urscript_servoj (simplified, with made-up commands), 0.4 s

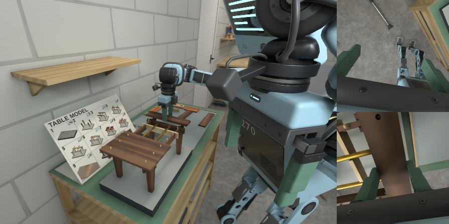R joints 110 60 -79 122 -82 100 104, 396 -273 224, 0 0 -100, -66 -75 0, 49. L joints 150 55 -95 98 120 -115 49, 400 318 440, 0 0 -100, 0 -100 0, 110. Torso joints 471. Base. Camera 573 490 621, -21 -88 -43, -97 22 1
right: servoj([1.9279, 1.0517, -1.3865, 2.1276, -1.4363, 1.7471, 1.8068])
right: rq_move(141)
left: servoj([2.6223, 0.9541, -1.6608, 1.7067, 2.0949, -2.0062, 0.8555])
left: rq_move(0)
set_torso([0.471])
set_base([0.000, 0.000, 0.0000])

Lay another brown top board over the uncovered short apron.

right: servoj([1.9087, 1.0606, -1.3942, 2.1365, -1.4565, 1.7306, 1.8035])
right: rq_move(162)
